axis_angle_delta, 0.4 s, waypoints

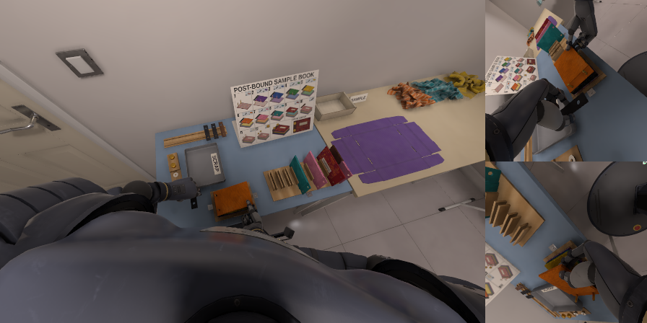R 258 24 69, 82 54 -18, -6 -24 -97, 0, tips 15 39 124, 25 55 125, 8 55 126, -9 40 63, -21 38 55. L 232 248 97, 15 8 -99, -48 88 0, 10, tips 15 -28 125, 15 -63 126, 7 -44 68, -10 -41 60, -21 -40 54. Base. Head 13 63. Camera 111 15 736, 44 10 -89, 23 -97 0

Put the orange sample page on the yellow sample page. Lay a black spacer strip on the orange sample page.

right position: 0.0 0.0 0.0; gripper: 0.8; thumb: 0.0 -0.4 0.0; index: 0.0 0.5 0.0; middle: 0.0 0.5 0.0; ring: 0.0 0.0 0.0; little: 0.0 0.0 0.0
left position: 0.0 0.0 0.0; gripper: 0.0; thumb: 0.1 -0.6 -0.1; index: 0.1 0.6 -0.2; middle: 0.0 0.0 0.0; ring: 0.0 0.0 0.0; little: 0.0 0.0 0.0
base: 0.0 0.0 0.0
